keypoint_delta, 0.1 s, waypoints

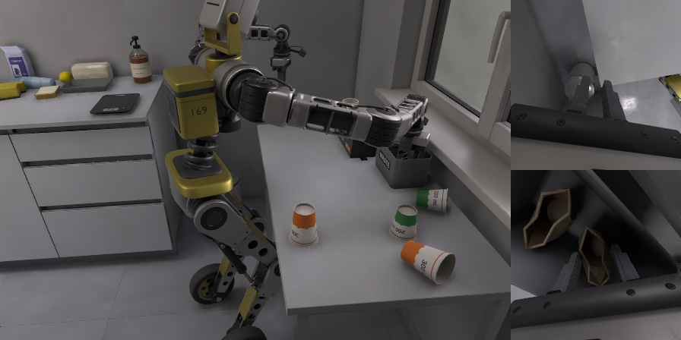R 460 633 1054, 0 100 0, 84 0 -54, 47. L 94 509 1551, 0 100 0, -37 0 -93, 20. Base. Camera 1431, -2 51 86, 100 4 0

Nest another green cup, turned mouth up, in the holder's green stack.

R500430491504500496496500500 L500501500500499500501499500 B501500500
